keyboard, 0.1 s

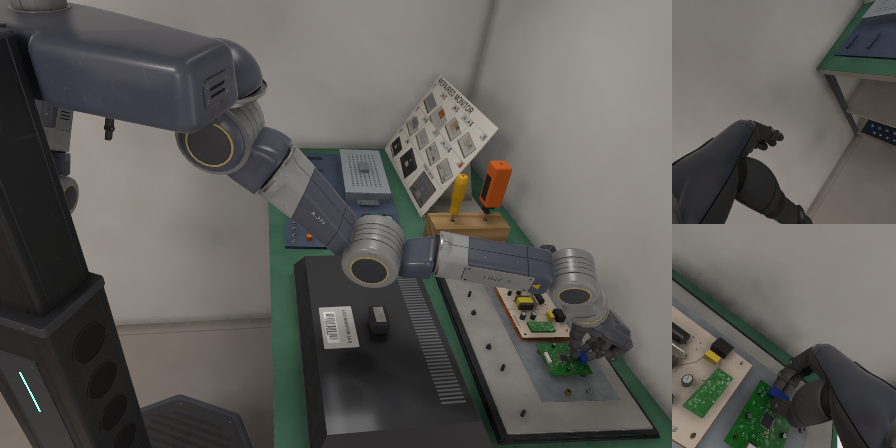R 497 638 549, 1 100 2, 99 -1 14, 7, tips 16 36 125, 23 58 125, 6 57 125, -10 43 56, -22 41 51. L -488 486 1060, 0 100 0, -29 0 -96, 96, tips 15 12 123, 21 -106 124, 4 -106 125, -13 -107 122, -28 -104 102. Base. Camera 689, 4 57 82, 100 -7 0

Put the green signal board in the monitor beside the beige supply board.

R> f2 x7
